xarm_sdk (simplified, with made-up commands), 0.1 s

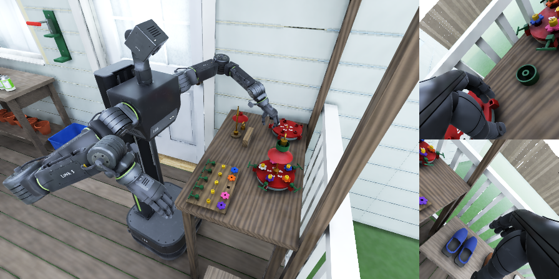R 402 -379 248, -1 0 -100, 99 17 -1, 81, tips 13 -10 103, 18 89 104, 3 90 105, -11 90 102, -24 88 86. L 522 371 105, 4 0 -100, -100 4 -4, 39, tips 12 -14 104, 20 -65 106, 6 -66 105, -8 -34 55, -18 -33 50. Base. Camera 711 -630 774, -38 68 -62, 88 48 0
right.set_servo_cartesian([401.9, -379.2, 248.3, -179.7, 0.0, 99.9])
right.set_gripper_position(850)
right.move_thumb(12.6, -10.4, 103.3)
right.move_index(17.8, 89.1, 104.2)
right.move_middle(3.3, 89.7, 105.3)
right.move_ring(-10.5, 90.0, 102.2)
right.move_little(-23.7, 87.9, 85.7)
left.set_servo_cartesian([521.8, 371.4, 104.7, -177.8, 0.1, -92.4])
left.set_gripper_position(414)
left.move_thumb(12.5, -13.7, 104.4)
left.move_index(20.0, -65.3, 105.6)
left.move_middle(5.7, -65.7, 104.8)
left.move_ring(-8.1, -34.1, 55.4)
left.move_little(-18.1, -32.7, 50.2)
base.move(0.0, 0.0, 0.0)

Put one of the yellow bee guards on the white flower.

right.set_servo_cartesian([401.7, -379.1, 248.6, -179.7, -0.1, 99.9])
right.move_thumb(12.5, -10.3, 103.3)
right.move_index(17.8, 89.0, 104.3)
right.move_ring(-10.6, 89.9, 102.2)
left.set_servo_cartesian([506.3, 301.5, 115.1, -177.7, -0.3, -94.4])
left.set_gripper_position(418)
left.move_thumb(12.4, -13.8, 104.5)
left.move_index(19.3, -65.0, 105.7)
left.move_middle(5.8, -65.7, 104.8)
left.move_ring(-8.1, -34.2, 55.4)
left.move_little(-18.0, -32.7, 50.3)
base.move(-0.1, 0.1, 0.0)
